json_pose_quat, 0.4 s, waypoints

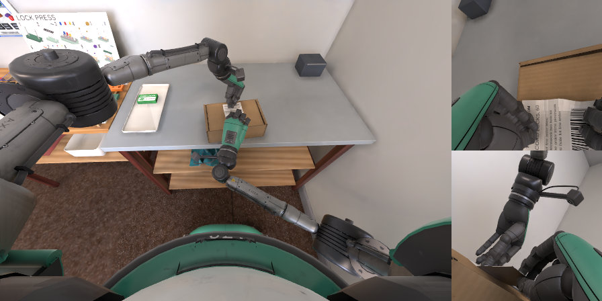R 517 -39 897, 88 -29 -38, 37 -9 93, 0, tips 16 43 123, 21 54 124, 4 56 124, -12 50 121, -28 54 109. L 602 -24 889, -14 16 -98, -62 76 21, 0, tips 14 -39 124, 21 -48 125, 4 -48 125, -12 -51 122, -27 -53 110. Base. Head 0 52. Camera 115 0 1307, 54 0 -84, 0 -100 0
{"right": {"position": [0.517, -0.039, 0.897], "rotation": [0.457, 0.663, 0.499, 0.321], "gripper": 0.000, "thumb": [0.016, 0.043, 0.123], "index": [0.021, 0.054, 0.124], "middle": [0.004, 0.056, 0.124], "ring": [-0.012, 0.050, 0.121], "little": [-0.028, 0.054, 0.109]}, "left": {"position": [0.602, -0.024, 0.889], "rotation": [0.037, 0.334, -0.937, -0.099], "gripper": 0.000, "thumb": [0.014, -0.039, 0.124], "index": [0.021, -0.048, 0.125], "middle": [0.004, -0.048, 0.125], "ring": [-0.012, -0.051, 0.122], "little": [-0.027, -0.053, 0.110]}, "base": [0.000, 0.000, 0.000], "head": [-0.001, 0.907]}

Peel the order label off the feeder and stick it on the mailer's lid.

{"right": {"position": [0.518, -0.039, 0.897], "rotation": [0.456, 0.664, 0.498, 0.321], "thumb": [0.016, 0.050, 0.120], "index": [0.021, 0.049, 0.123], "middle": [0.004, 0.053, 0.123]}, "left": {"position": [0.602, -0.021, 0.880], "rotation": [0.039, 0.334, -0.936, -0.104], "thumb": [0.016, -0.045, 0.123], "index": [0.021, -0.049, 0.124], "middle": [0.004, -0.050, 0.125], "ring": [-0.012, -0.050, 0.122]}, "head": [-0.003, 0.905]}
